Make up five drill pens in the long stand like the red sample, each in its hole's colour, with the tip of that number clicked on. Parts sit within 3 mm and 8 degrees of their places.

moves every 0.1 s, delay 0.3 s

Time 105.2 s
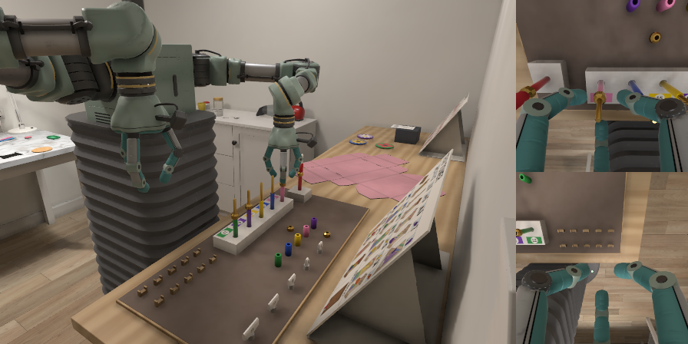C521 R449553386500600500411500455036t500474646i522513646m477513646e384497359 L517582475501600502494502400043t500529646i526485646m475485646e538516541

L534511451
L534519451
L533524453
L532529456
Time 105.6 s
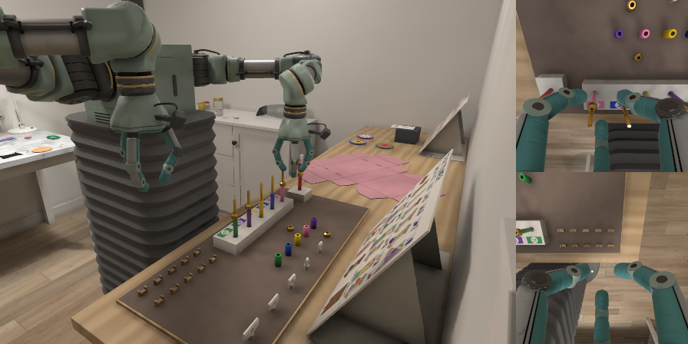C521 R449553386500600500411500455036t500474646i522513646m477513646e384497359 L526579462500600502494502400043t500529646i526485646m475485646e537514530

L530532459
L526536464499500500500
L521538471
L514536482
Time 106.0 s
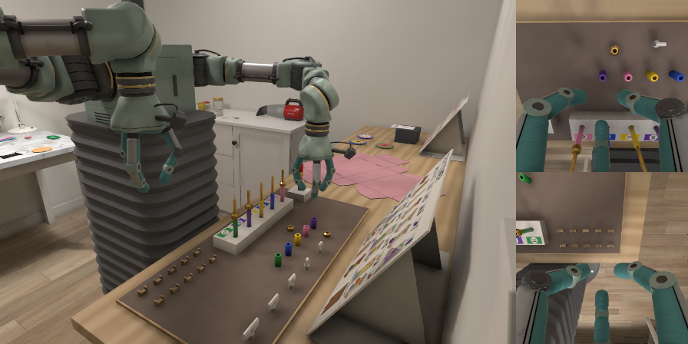C521 R449553386500600500411500455036t500474646i522513646m477513646e384497359 L537588446500600502494502400043t500529646i526485646m475485646e534519515

L508529491498500499500
L503517497
hold
hold
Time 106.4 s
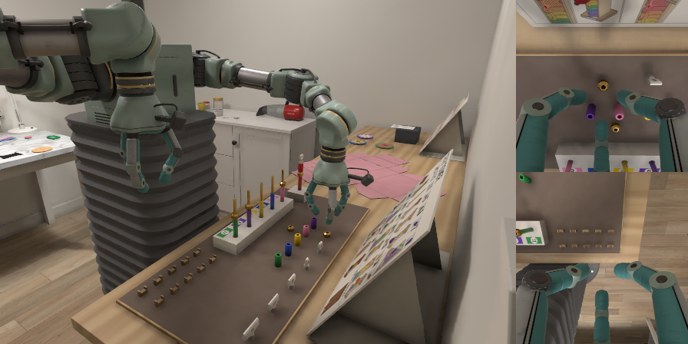C521 R449553385500600500411500455036t500474646i522513646m477513646e384497359 L543601437499600501495501400043t500529646i526485646m475485646e530527505

hold
hold
L498510502t500495500i496502500m503502500
L498520502
L498525502t500495500i496502500
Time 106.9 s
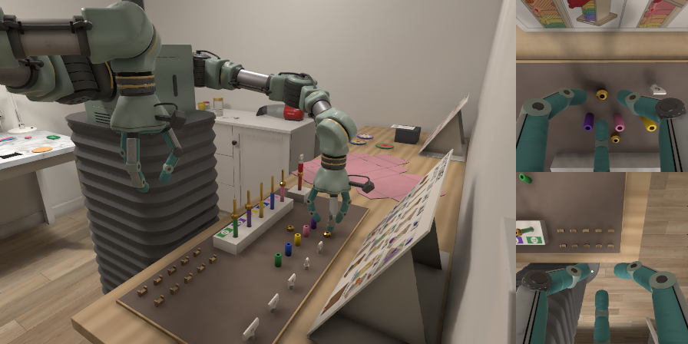C521 R449553386500600500411500455036t500474646i522513646m477513646e384497359 L544603437500600500495500400043t500529646i526485646m475485646e529528505

L499520502t500495500i496502500m503502500
L499512502t500495500i496502500
L499506502t500495500i496502500m503502500
Lt500495500i496502500m503502500
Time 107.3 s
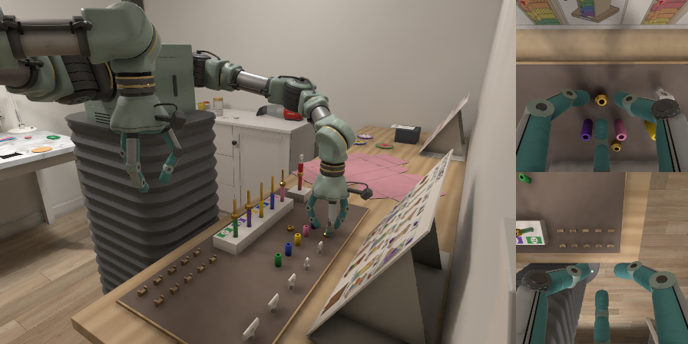C521 R449553385500600500411500455036t500474646i522513646m477513646e384497359 L543609437500600500495500400034t500524646i522487646m478487646e528533504

Lt500495500i496502500
Lt500495500i496503500m503502500
Lt500495500i495503500m503502501
Lt500495500i495503500m503502501
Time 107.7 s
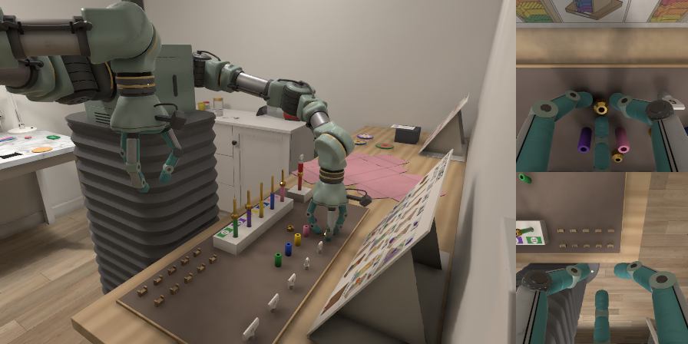C521 R449553386500600500411500455036t500474646i522513646m477513646e384497359 L543611437500600500495500400025t500518647i519489647m481489646e528534504

L498499501t500495500i495503499m504502500
L498491501t500495500i494503499m505503500
L497480502t500499500i498501499m502501499
L495464506t500495497i492504496m508505496
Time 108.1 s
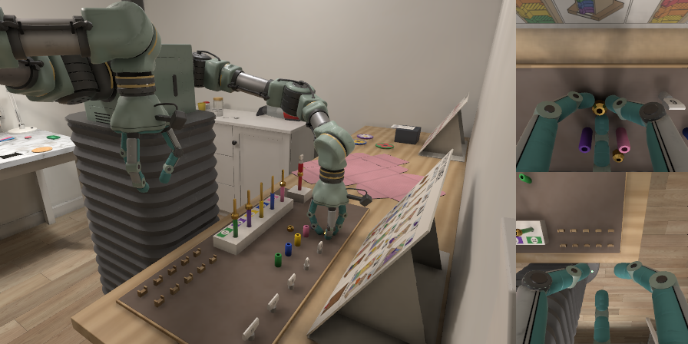C521 R449553386500600500411500455036t500474646i522513646m477513646e384497359 L544611437500600500495500400017t500512647i516491647m484490647e528534504

L489453510t500490494i486508492m514508492
L479448517t500487493i483510490m517510490e512473519
L471448523t500488493m517510490
L464453529
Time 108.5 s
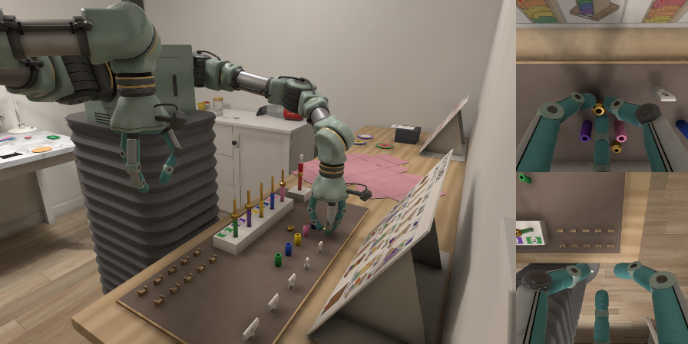C521 R449553385500600500411500455036t500474646i522513646m477513646e384497359 L542604438500600500495500400014t500510647i514492647m485491647e530528507

L461457532
L457462535t500494497i482506491m517506491
L456466536t500495498i488506493m511505494
L455472536t500505505i502499503m498498503
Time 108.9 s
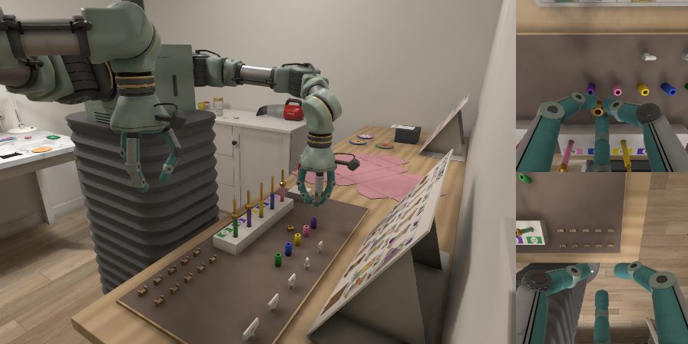C521 R449553386500600500411500455036t500474646i522513646m477513646e384497359 L531585446501600499494500400000t500503642i509496644m491496644e535518517

L457478534t500503504i500500503m499499503
L464488529t500501503m501500502
L473496522i495502500m504501501
L484501513i494503499m504502500
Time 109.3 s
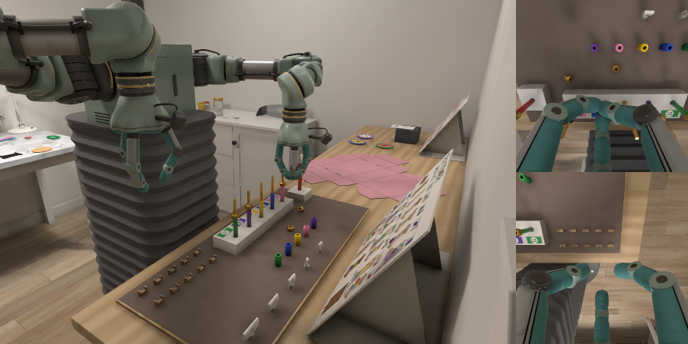C521 R449553386500600500411500455036t500474646i522513646m477513646e384497359 L517576457501600499495500400002t500504644i510495646m490495645e536513525

Li494503499m505503500
Lt500498499i496502498m503502498
Lt500495498i493503496m506504496
L500498502
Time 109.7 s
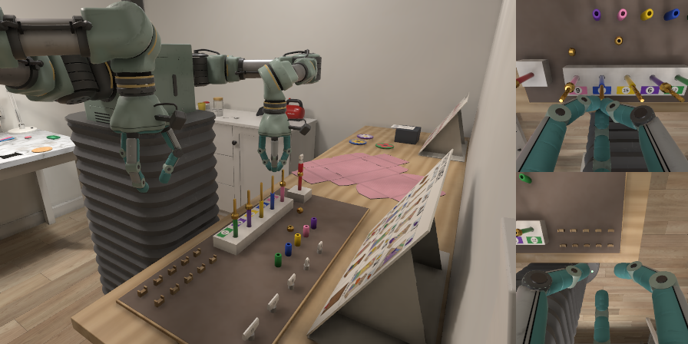C521 R449553386500600500411500455036t500474646i522513646m477513646e384497359 L509575463500600500495500400001t500506647i508496648m491495648e537513528

L504495503t500502499i499500498m500500498
L510492505t500515500i510494499m490494500
L518495507t500523500i517490499m483490500
L524502509t500521500i517490500m484491500
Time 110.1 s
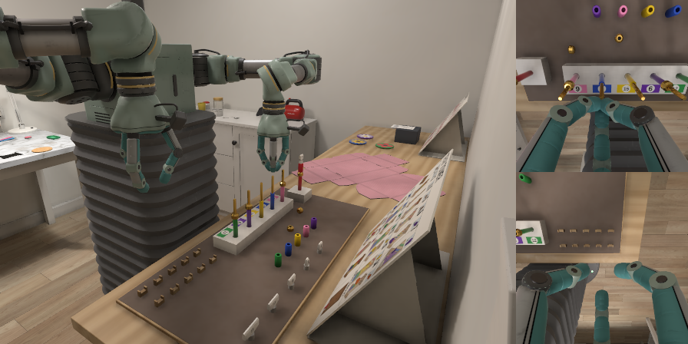C521 R449553385500600500411500455036t500474646i522513646m477513646e384497359 L509575464500600500495500400000t500505647i507495648m492495647e537513528

L528512510m489494500
L529519511
L528525510i502499500
L525528509
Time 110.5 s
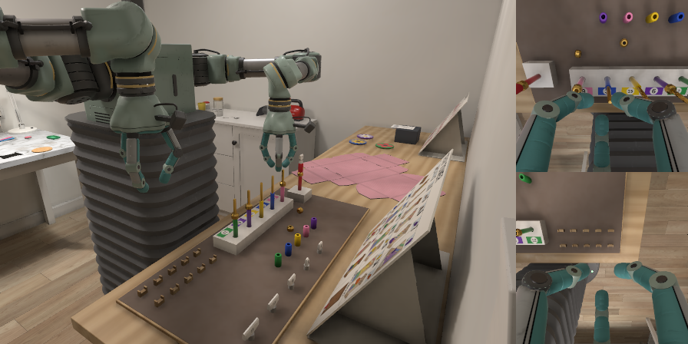C521 R449553386500600500411500455036t500474646i522513646m477513646e384497359 L515574466500600500495500400036t500527647i522487646m478487646e537512533

L521532508
L517534507
L512534506
L510533505
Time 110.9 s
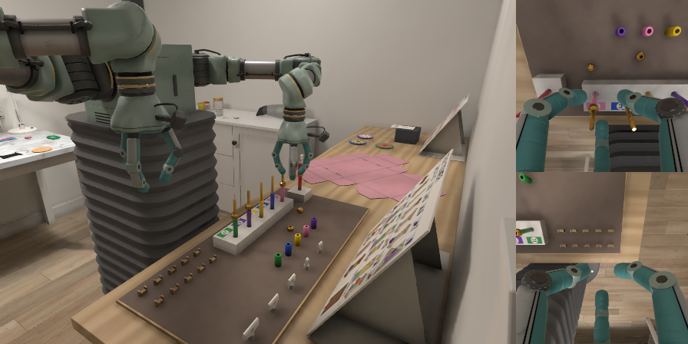C521 R449553386500600500411500455036t500474646i522513646m477513646e384497359 L524583469500600500495500400043t500530646i525485647m475485646e538517538

L508531506m502496500
L507528506m504495501
L504526507m503491501
L501520507m503489501
